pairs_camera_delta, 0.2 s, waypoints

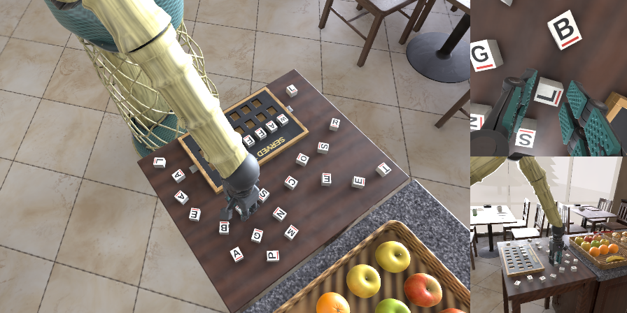R 19 138 899, 4 46 88, -68 -63 37, 41. Base. Camera 1768, -4 -46 -89

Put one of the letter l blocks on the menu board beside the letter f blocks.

position x=+0 y=+4 z=+5 rotation rx=+0.0 ry=+0.1 rz=+0.0 grip=-18 | base forward=+0 left=+0 turn_left=+0.0
